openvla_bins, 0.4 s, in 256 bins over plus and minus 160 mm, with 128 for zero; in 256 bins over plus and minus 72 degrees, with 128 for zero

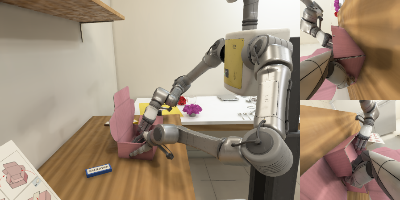R -39 176 1153, -47 83 28, -16 23 -96, 0, tips 17 40 134, 24 56 135, 6 53 134, -11 51 130. L -77 235 949, -77 59 24, -12 24 -96, 4, tips 17 -39 134, 23 -59 134, 7 -60 135, -11 -61 131. Base. Camera 489, -5 -97 -25

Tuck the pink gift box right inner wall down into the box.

127 132 115 128 128 128 1 127 118 133 130 135 132 128 130 129 128 128 128 148 131 116 127 117 125 0 128 128 128 128 128 128 128 128 128 128 128 128 128 128 128
